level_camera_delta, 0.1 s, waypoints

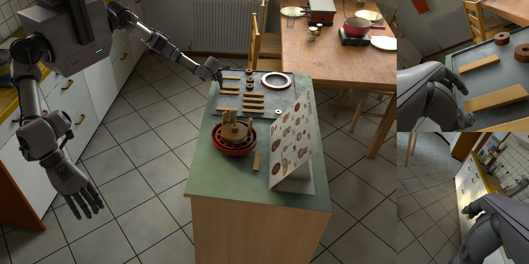R -347 747 548, 0 100 0, 78 0 -62, 96, tips 15 -12 123, 26 105 124, 5 106 125, -16 106 122, -40 102 103. L 106 1092 1623, 24 97 -4, 2 -4 -100, 20, tips 15 -22 124, 23 -70 126, 5 -44 74, -11 -40 66, -27 -38 59. Base. Camera 1929, -2 67 74, 100 3 0

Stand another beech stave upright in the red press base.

R500500500 L498512500500501500498t500498500i500505500m500500500r500500500l500500500
